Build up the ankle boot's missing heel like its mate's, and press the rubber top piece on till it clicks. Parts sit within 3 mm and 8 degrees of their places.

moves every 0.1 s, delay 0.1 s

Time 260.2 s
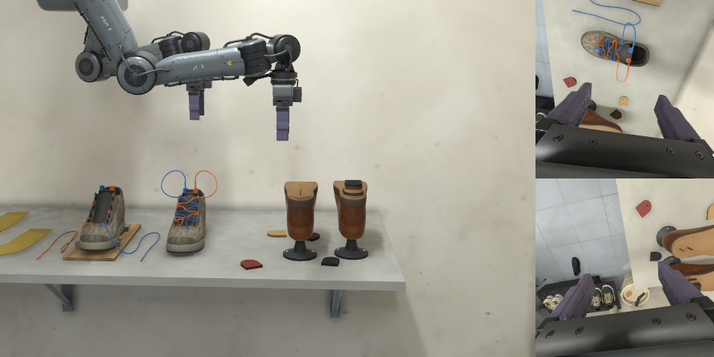C513 R508574692500600500505500600094e419534688 L445575783500600500505500600094e361538814

hold
B502498501
B508494502
B517487504
B526481507
B533475509
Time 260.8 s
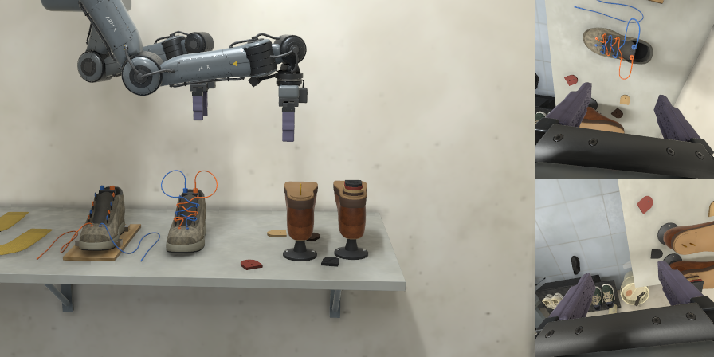C513 R513574690500600500504500600094e423534685 L449575780500600500504500600094e364538811

B539471510
B545467511
B549464513
B551462514
B552461514
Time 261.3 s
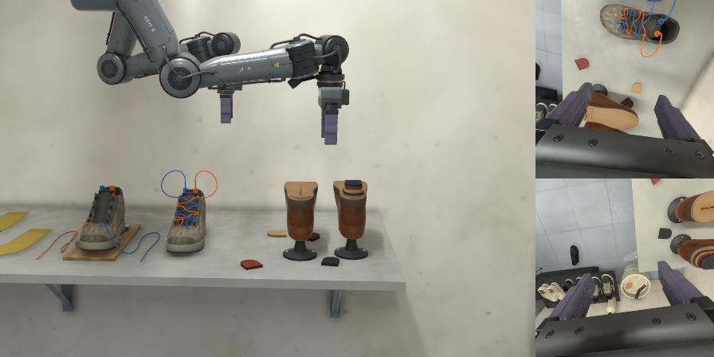C513 R539574677500600500499500600094e447534670 L471575765500600500499500600094e383538793

B552461513
B551462513
B549464513
B545467512
B539471510
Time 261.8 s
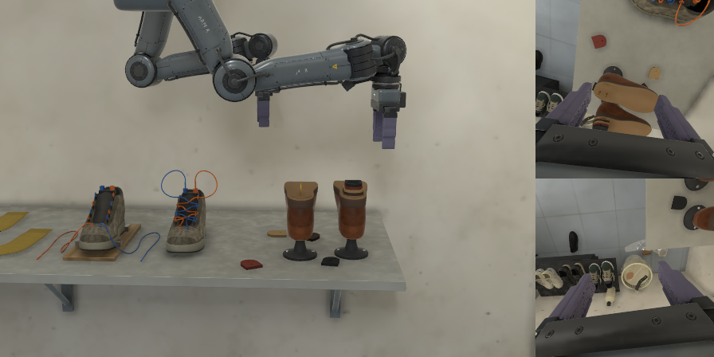C513 R570574663500600500494500600094e479534651 L497575748500600500494500600094e409538771

B532476508
B525481507
B517487505
B509493502
hold
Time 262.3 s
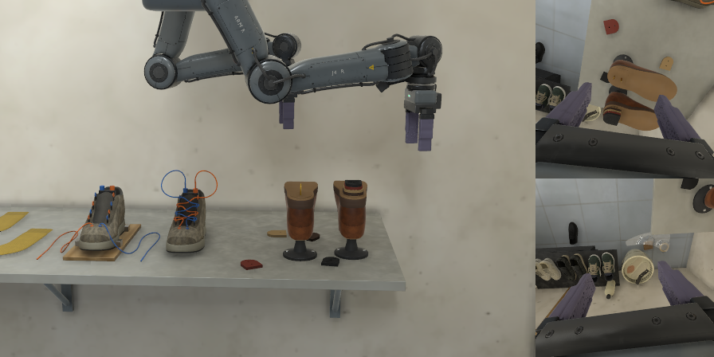C513 R586574657500600500492500600094e499534641 L512575739500600500492500600094e425538759

hold
hold
hold
hold
R500502500 L500502500
R500506500e500506500 L500506500e500506500
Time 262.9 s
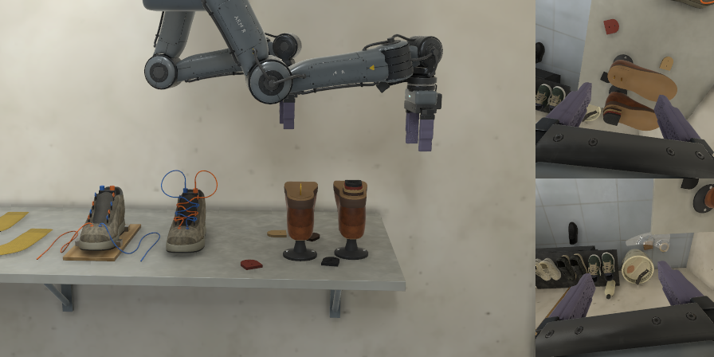C513 R586574657500600500492500600094e498534641 L511575739500600500492500600094e425538759

R500513500e500514500 L500513500e500514500
R500519500e500519500 L500519500e500520500
R500523500e500521500 L500523500e500520500
R500525500e499521499 L500525500e499520500
R499522500e499520499 L500522500e499520500
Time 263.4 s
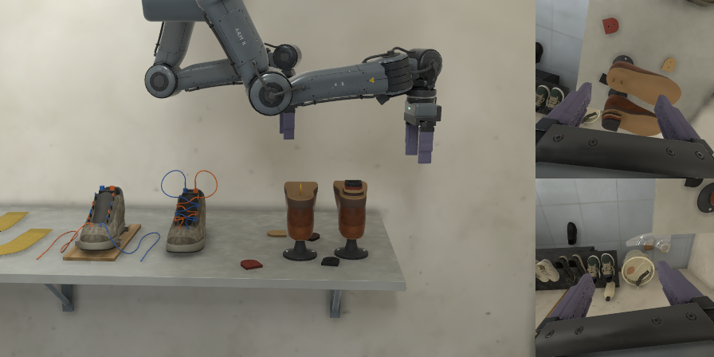C513 R586583657500600500492500600094e499541641 L511583739500600500492500600094e425545759

R500520500e500520500 L500519500e500520500
R500521500e500520500 L500520500e500520501
R500519500e500520500 L500519500e500520500
R500520500e500520500 L500520500e500520500
R500519500e500520500 L500520500e500520500
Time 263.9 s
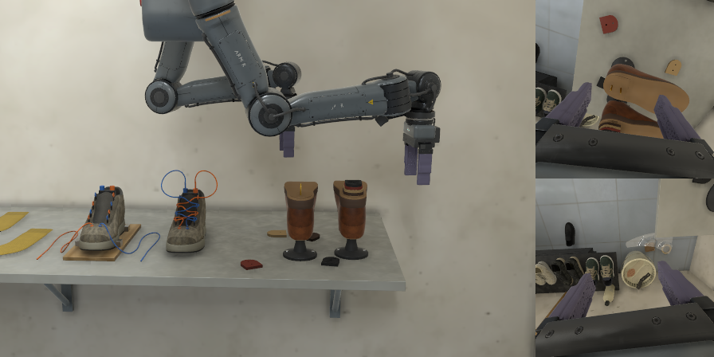C513 R586596657500600500492500600094e498555641 L511596739500600500492500600094e424559759

R500519499e500520500 L500519500e500520500
R500520500e500520500 L500519500e500520500
R500519500e500520500 L500519500e500520500
R500517500e500520501 L500517500e501520500
R500513500e501518502 L500512500e501519499
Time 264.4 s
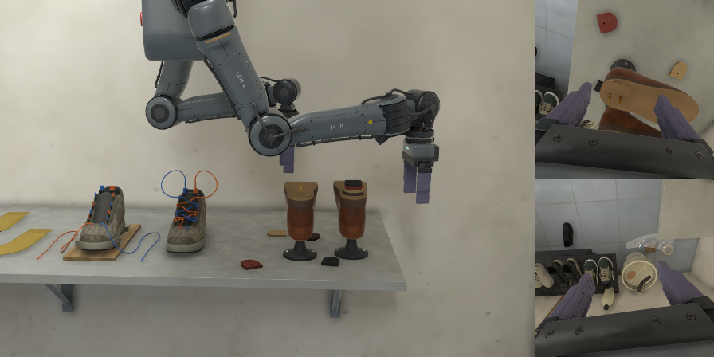C513 R586606657500600500492500600094e498564641 L511606739500600500492500600094e424568759

Re501510501 L500506500e501511499
hold
hold
L500501500
hold
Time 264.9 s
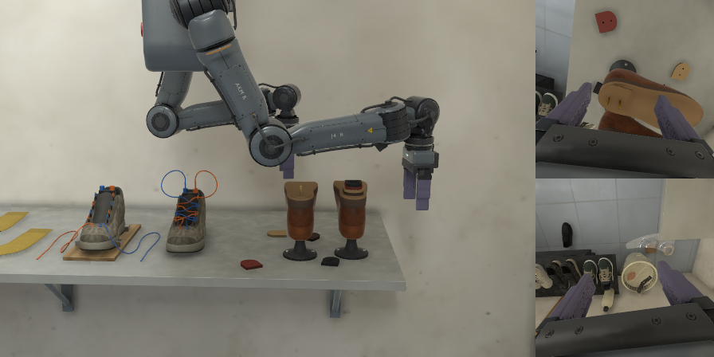C513 R586609657500600500492500600094e499569641 L511609739500600500492500600094e425573759

hold
L502501502500498500500
L504501506500495499500
L508501512500489498500
L512502518501483498500
L516503523501478497500
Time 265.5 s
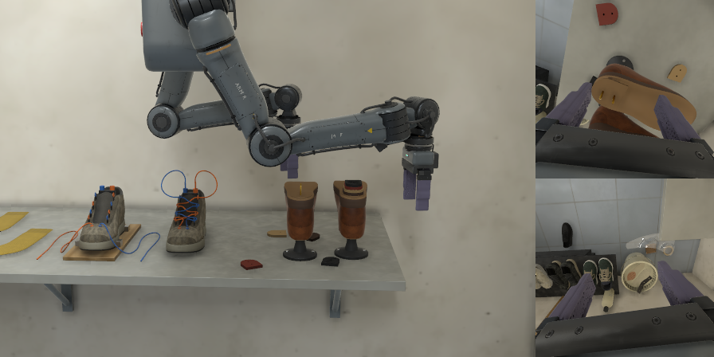C513 R586609657500600500492500600094e499569641 L514610743502600500479500598094e425573759

L519504528501474496500
L520504531502472496500
L520504531503471497500
L520504531503471497500
L520504532503471497500
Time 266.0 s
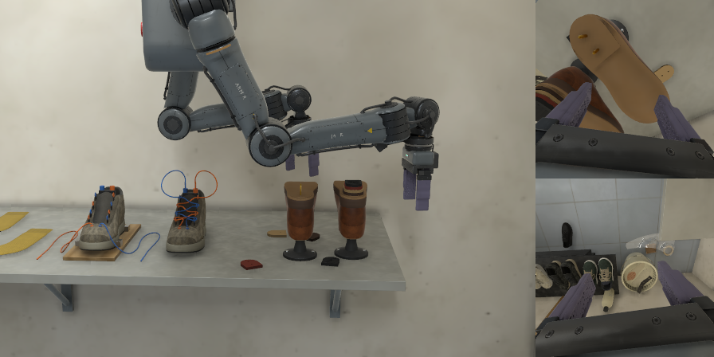C513 R586609657500600500492500600094e499569641 L526612761507600507429500571094e434575764

L519504532503471497500
L519504531504472498500
L518504531504471498500
L517504531504471498500
L516506529504471499500
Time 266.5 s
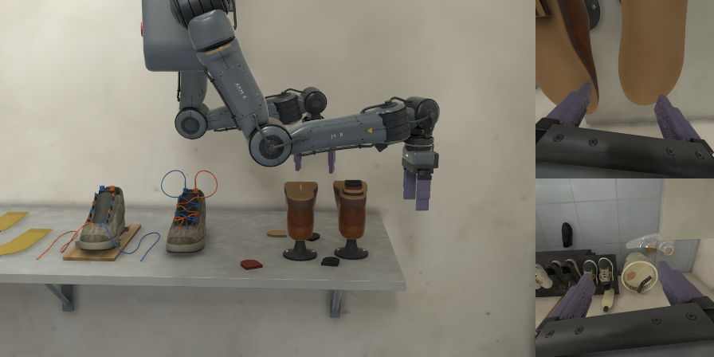C513 R586609657500600500492500600094e499569641 L535614777505599516404500527094e443575772

L515506528504471500500
L514507528505472500500
L512507527505472500500
L510508525504471501500
L510510524504471501500
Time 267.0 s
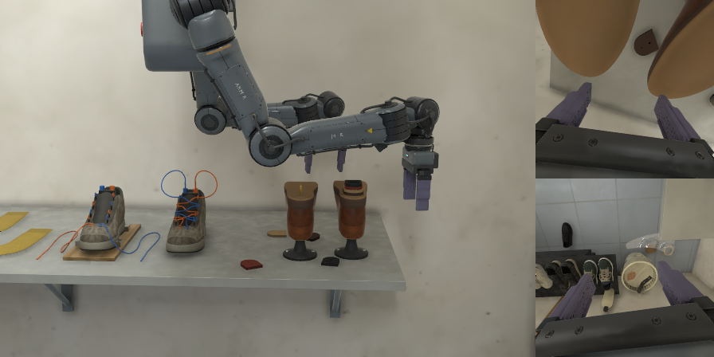C513 R586609657500600500492500600094e499569641 L543619794491597524406500466094e459572782

L507512522504471502500
L504513520504472502500
L501515518503472502500
L498518516503471503500
L496519514503471504500
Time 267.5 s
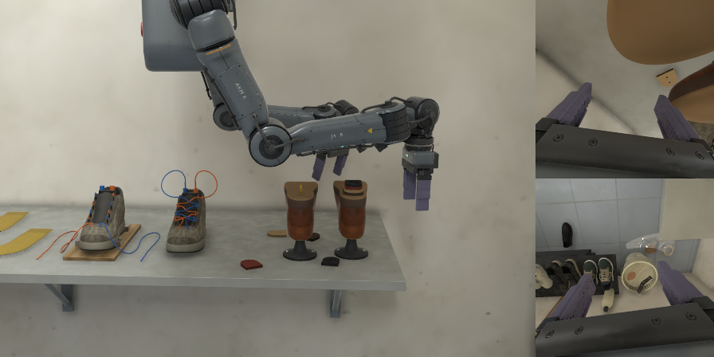C513 R586609657500600500492500600094e499569641 L545626804476595521434500425094e470570784

L494520512502472503500
L491522510502472503500
L487524508501471504500
L484526505501471504500
L481529501501471504500
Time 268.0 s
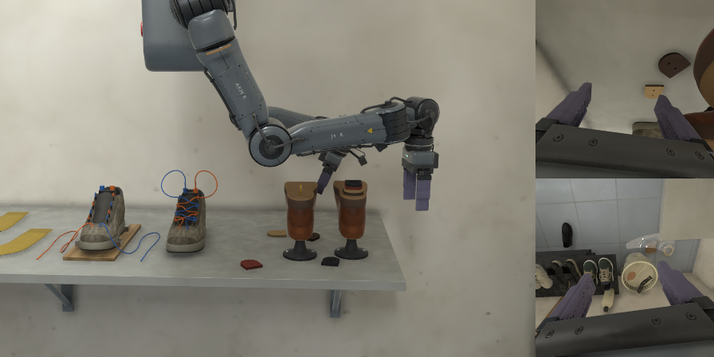C513 R586609657500600500492500600094e499569641 L540638810460592506485499401094e481568780

L478533491500471504500
L478536482500472504500
L480534477499476504500
L483530476499481504500
L488522481499486503500
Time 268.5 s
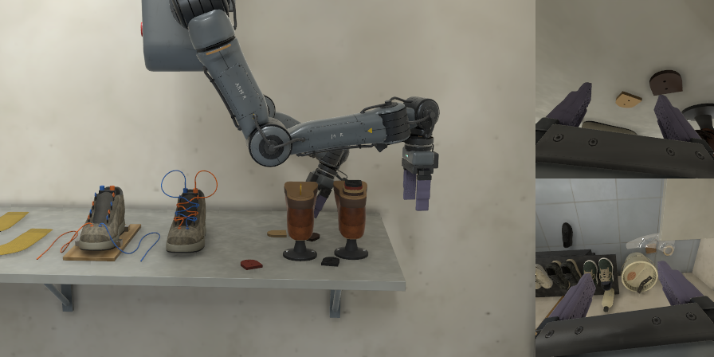C513 R586609657500600500492500600094e499569641 L528656802455588483535500406094e490566772

L494513486499492502500
L497506494500496501500
L499502498
hold
hold
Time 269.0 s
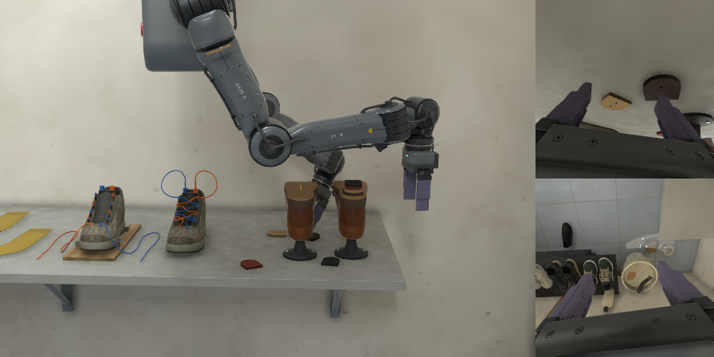C513 R586609657500600500492500600094e499569641 L525662796455586477546500411094e492566769

hold
hold
L500499501
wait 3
L500502500
L500505500
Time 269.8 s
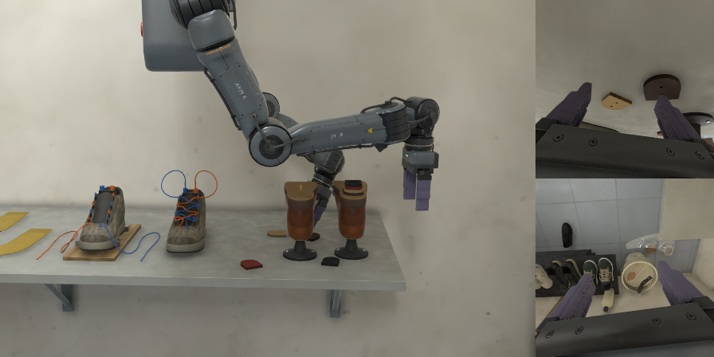C513 R586609657500600500492500600094e499569641 L525661797455587477546500411094e492566769

L500508500
L500511500
L500510500
L500506500500500499500
L501503503501500498500
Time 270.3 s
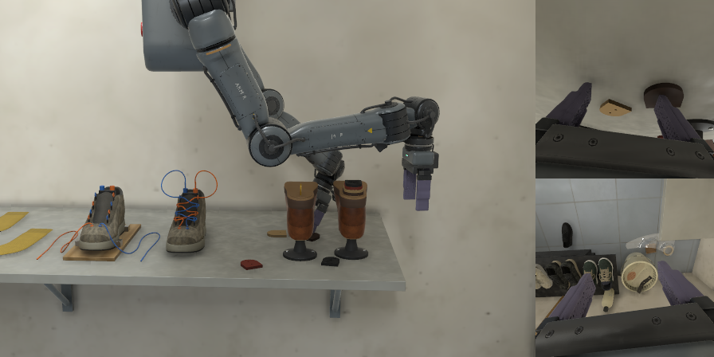C513 R586609657500600500492500600094e499569641 L526666797455586477546500411094e496563771

L502503507503500496500
L505503515505500493500
L507503521506500490500
L508504526508500487500
L509504528509500486500e483510493
